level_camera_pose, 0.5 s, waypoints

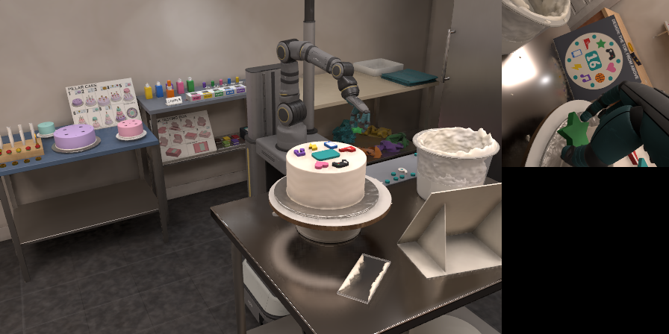R 361 612 1625, -15 98 -11, 59 0 -81, 23, tips 12 15 104, 13 64 105, 6 38 53. Base. Camera 895, -2 42 91, 100 4 0
R590653656485598489559500419023t500500500i500500500m500500500 B500500500

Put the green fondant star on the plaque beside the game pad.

R577644616486598487568500427008t501510498i501490498
